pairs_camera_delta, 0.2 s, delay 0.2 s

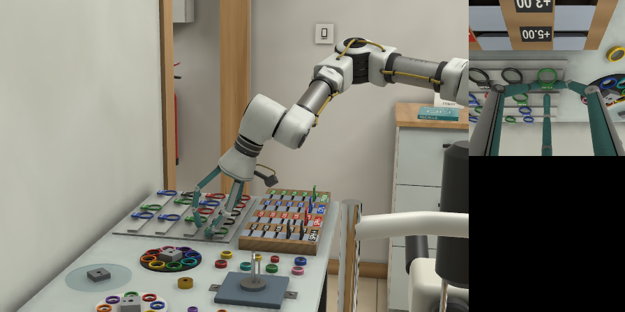R -62 161 1521, -43 85 31, -63 -3 -78, 24, tips 0 -19 199, 16 10 199, -15 9 199. Base. Camera 542, 0 -97 -24

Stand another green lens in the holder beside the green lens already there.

position x=+2 y=-20 z=+4 rotation rx=+0.7 ry=-0.9 rz=+3.7 grip=-18 thumb thumb_x=+0 thumb_y=+4 thumb_z=-1 index index_x=-5 index_y=-5 index_z=-1 middle middle_x=+3 middle_y=-2 middle_z=-1 | base forward=+0 left=+0 turn_left=+0.0
